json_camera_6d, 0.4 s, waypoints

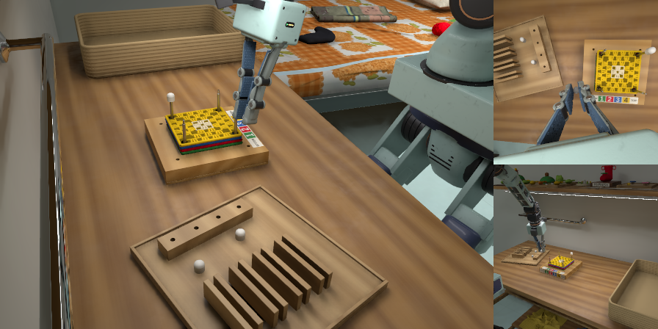R 0 -93 700, -22 88 42, -63 -46 63, 14. Camera 459, 3 -82 -57
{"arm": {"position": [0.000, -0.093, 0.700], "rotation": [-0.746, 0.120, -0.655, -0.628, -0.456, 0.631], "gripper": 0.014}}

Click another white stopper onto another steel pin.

{"arm": {"position": [-0.050, -0.195, 0.796], "rotation": [-0.747, 0.122, -0.654, -0.627, -0.458, 0.630], "gripper": 0.000}}
